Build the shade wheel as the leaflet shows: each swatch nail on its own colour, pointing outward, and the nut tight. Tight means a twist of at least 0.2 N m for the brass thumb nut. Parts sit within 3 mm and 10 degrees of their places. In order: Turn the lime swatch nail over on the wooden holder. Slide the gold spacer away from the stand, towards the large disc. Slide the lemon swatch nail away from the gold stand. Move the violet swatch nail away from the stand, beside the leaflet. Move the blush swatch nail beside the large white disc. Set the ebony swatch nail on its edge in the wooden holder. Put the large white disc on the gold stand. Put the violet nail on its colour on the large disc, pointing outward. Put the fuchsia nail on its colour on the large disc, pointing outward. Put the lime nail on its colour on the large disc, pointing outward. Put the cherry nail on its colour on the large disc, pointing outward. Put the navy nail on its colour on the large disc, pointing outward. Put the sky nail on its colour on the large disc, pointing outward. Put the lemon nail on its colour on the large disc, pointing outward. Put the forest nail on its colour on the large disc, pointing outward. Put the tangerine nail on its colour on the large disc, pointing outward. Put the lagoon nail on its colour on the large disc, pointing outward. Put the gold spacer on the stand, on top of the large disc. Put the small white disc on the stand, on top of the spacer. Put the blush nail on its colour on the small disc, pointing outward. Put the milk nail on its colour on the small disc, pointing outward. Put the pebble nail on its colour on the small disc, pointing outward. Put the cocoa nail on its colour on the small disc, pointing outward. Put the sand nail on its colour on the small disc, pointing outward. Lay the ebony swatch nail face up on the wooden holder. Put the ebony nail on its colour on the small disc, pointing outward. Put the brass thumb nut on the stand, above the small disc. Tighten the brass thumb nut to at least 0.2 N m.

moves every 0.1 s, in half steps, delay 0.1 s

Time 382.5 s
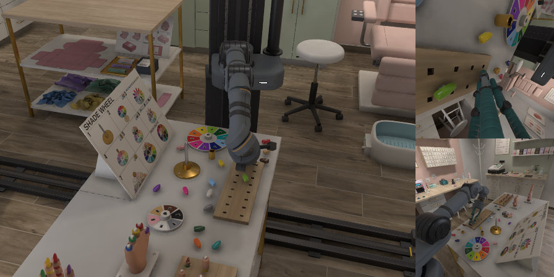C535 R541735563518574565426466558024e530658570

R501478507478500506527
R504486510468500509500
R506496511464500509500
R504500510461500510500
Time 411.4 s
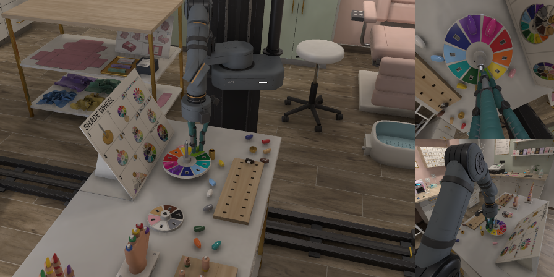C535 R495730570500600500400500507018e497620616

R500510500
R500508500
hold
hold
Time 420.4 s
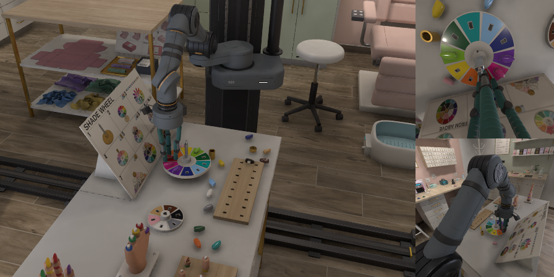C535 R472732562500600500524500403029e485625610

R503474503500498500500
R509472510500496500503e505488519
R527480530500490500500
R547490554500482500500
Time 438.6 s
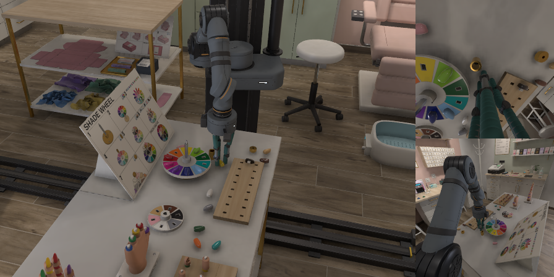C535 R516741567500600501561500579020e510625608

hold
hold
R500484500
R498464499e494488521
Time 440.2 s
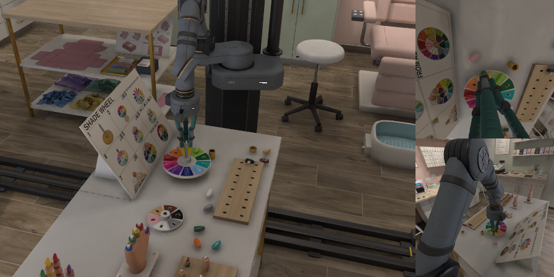C535 R485728577500600501584500554019e492617621

R500500500
hold
hold
R501504498
R501506498
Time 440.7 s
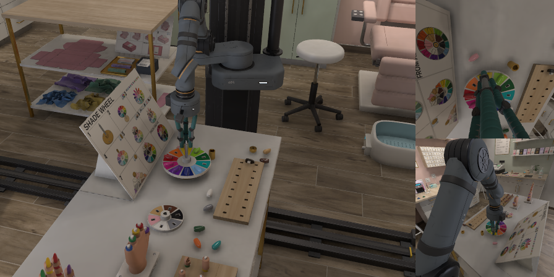C535 R485729576500600501584500554019e492618621

R500508500
R500510500
R500512500
R500512500
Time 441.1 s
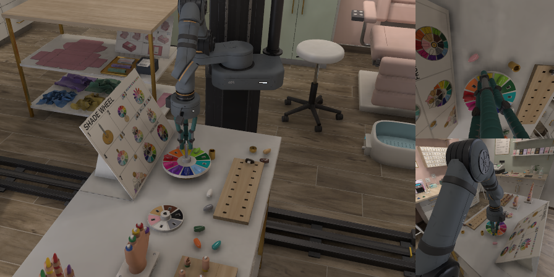C535 R485731576500600501584500554019e492618620

R500514500
R500510500
hold
hold
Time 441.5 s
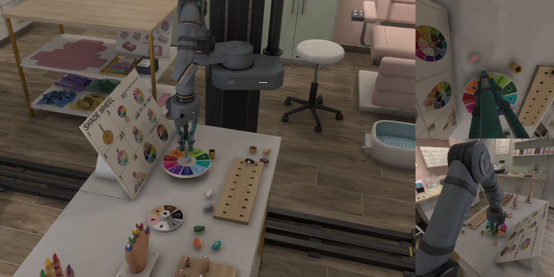C535 R485732576500600500584500554019e492619620

R500502500500500500510
hold
hold
hold
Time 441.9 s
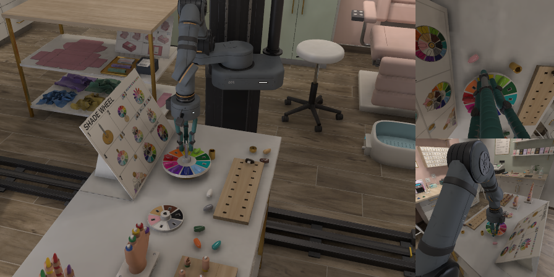C535 R485732577500600500584500554029e492619620

R501504498
hold
R501494498
R501476498
R500450496
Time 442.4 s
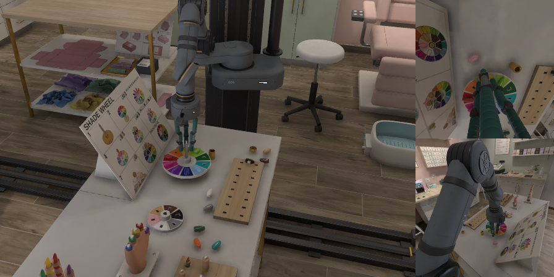C535 R485730576500600500584500554029e492618621

R501422492498496499500
R503406471496490498523
R507404440492480499500
R513422408487468499500e508502480
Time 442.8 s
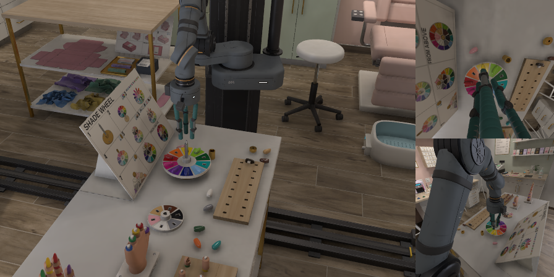C535 R486711570501600496580502560036e493612625

R518450382482460501500e508520458
R518476369480456503500
R521492364477452504500
R521500362474452505500
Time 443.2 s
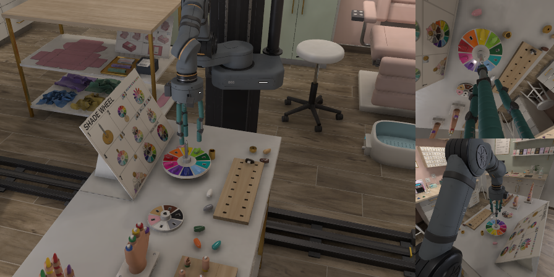C535 R490704544503599483557512581052e495618613

R520500361473454508500
R520508361472454510500
R520524361472454510500
R520550361471456512500
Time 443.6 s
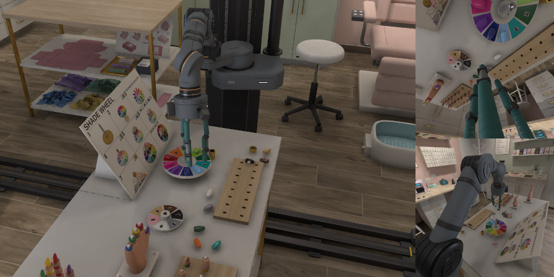C535 R495706515506594468525530592052e498629596

R520578361472456517500e513604425
R518598371472460517500
R515606389475468514500
R509592419480476511500
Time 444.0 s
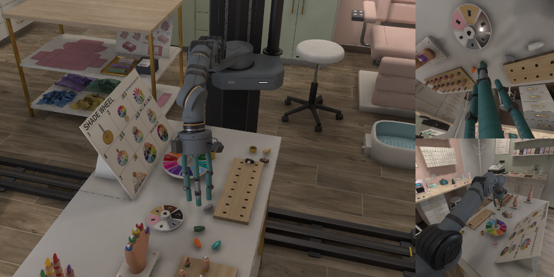C535 R499725489508589454495546589052e501652580

R506566453486486507500
R501538477
R497516490495498502500
hold
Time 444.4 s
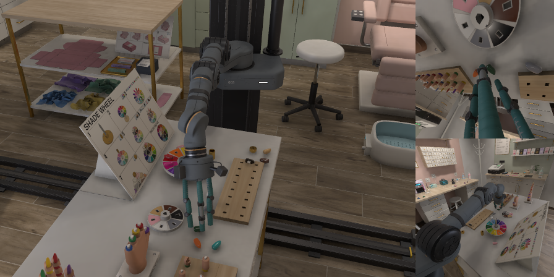C535 R499735482508586450488551585052e503662577

hold
hold
R495504502500504500500
R494508504498506499500
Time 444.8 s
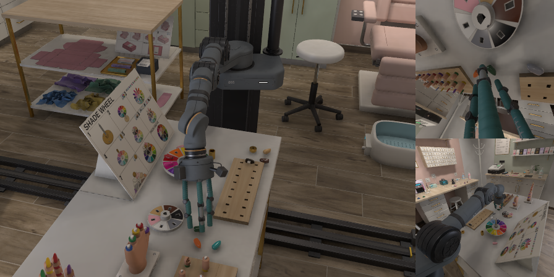C535 R499735482507586449488551585052e503662577

R497514503
R497516501500502500500
R500518500
R503516499500500500460
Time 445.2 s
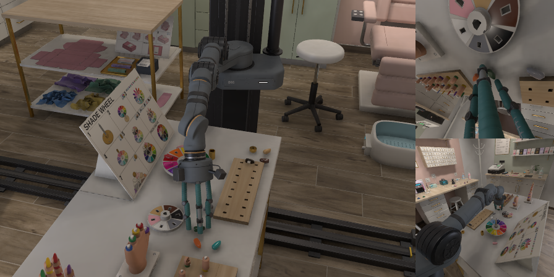C535 R498739483506586449490551585052e502663578

R500510500500500500460
R498504499500500500460
R500502500500500500460
R500502500500500500460
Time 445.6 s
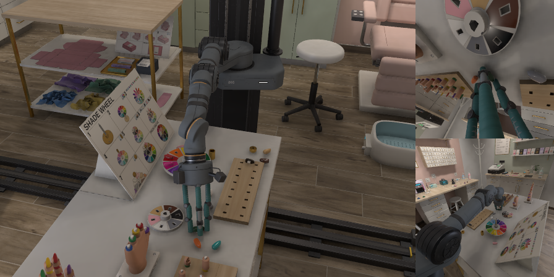C535 R498740483506586449490552585040e502664577

hold
hold
hold
hold
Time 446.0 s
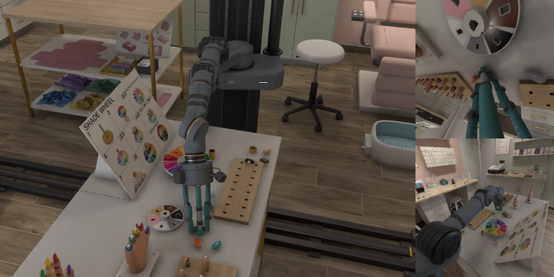C535 R498740483506586449490552585039e502664577

R498492516
R494480536
R487468568e472446560
R486466594501498498500
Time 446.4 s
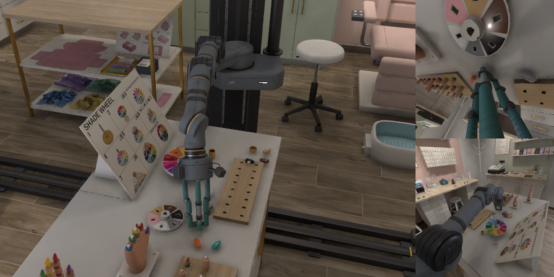C535 R497736490505585448490552585039e499657585

R485476611
R485490612
R486510604
R488526592503496499500
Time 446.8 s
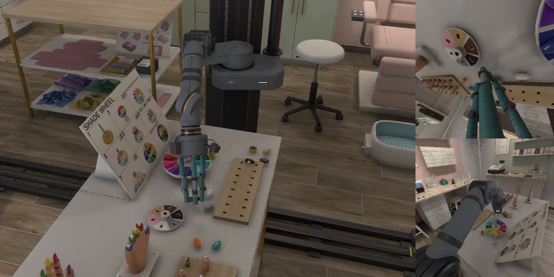C535 R494734513506585448490553584039e493645604

R493530560
R496524526
hold
R500506500
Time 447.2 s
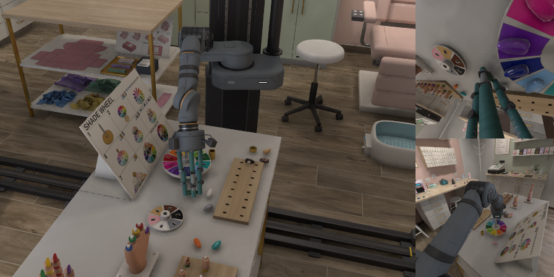C535 R493739521507585448488552585039e492645609

hold
hold
hold
R500506500
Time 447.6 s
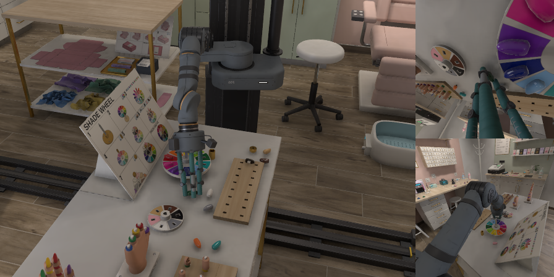C535 R493739521507585449488552585039e492645609

R500510500
R500512500
R500508500
R500500500
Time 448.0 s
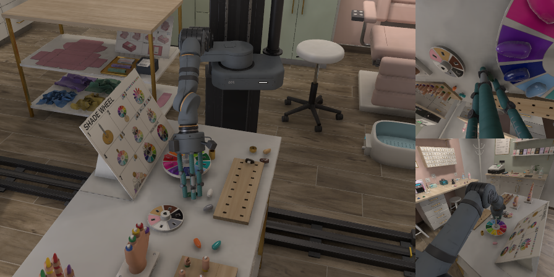C535 R493740521507585448488552584039e492646609

hold
hold
hold
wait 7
R500500500500500500510
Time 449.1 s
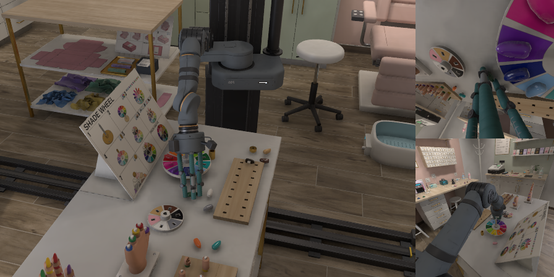C535 R493740521507585449488552585039e492646609

hold
hold
hold
R500498500502500501500
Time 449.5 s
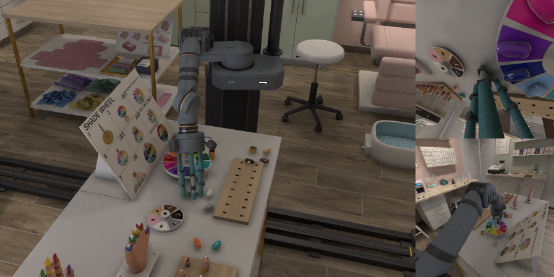C535 R493740521507585449488552585049e492646609

R500488500507496503500
R499478502514488508482
R497468503524476514500
R494466504533466520500
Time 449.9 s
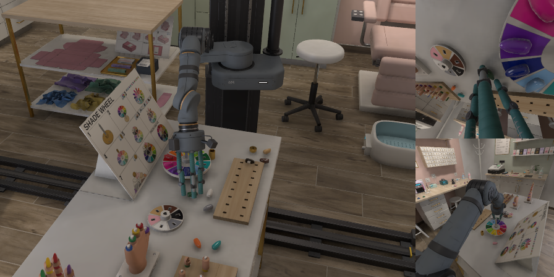C535 R492737522507589456481545587048e492642605

R494474504537462519500
R494490504540460518500
R494506504541460517500
R495516502536464512500
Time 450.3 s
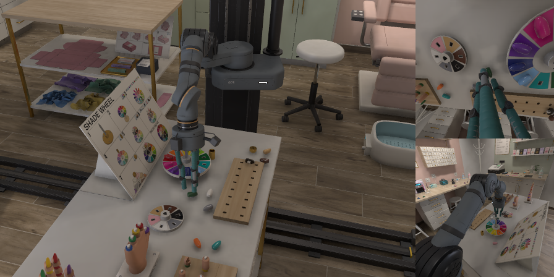C535 R491732523503598483452517586031e497644589

R497518501527474509500
R498514504516486504500
hold
R497502501502498501500
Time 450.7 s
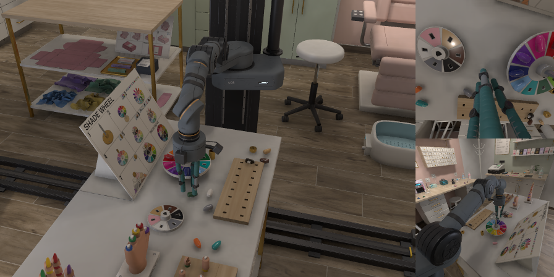C535 R491735523501600500438500578031e500650580

hold
hold
hold
R502510501
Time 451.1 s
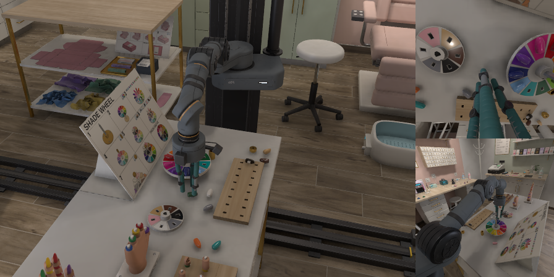C535 R490735523500600500437500578031e500651580

R502520501499498502500
R502524501
R500520500500500500469
R500514500
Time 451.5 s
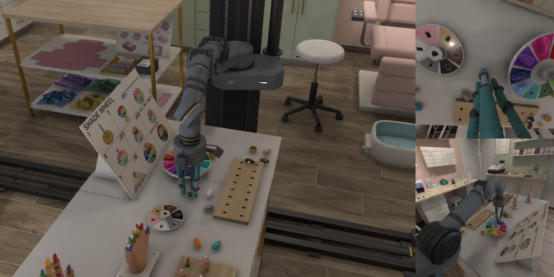C535 R491739523500600500437500577031e501652580

R501506498
R500502500
hold
hold
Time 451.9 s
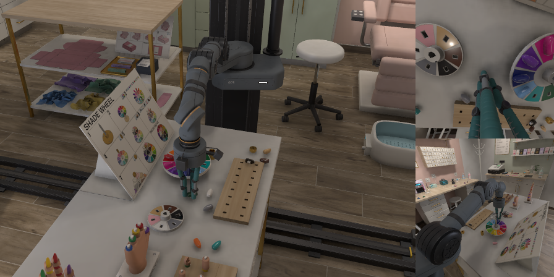C535 R491741523500600500437500578020e501653580

hold
hold
hold
R500484500
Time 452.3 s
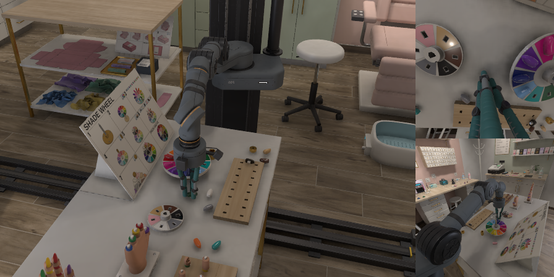C535 R491741523500600500437500578019e501653580

R501464503
R507444520500496500500
R512434546500492500500
R518434583500490500500
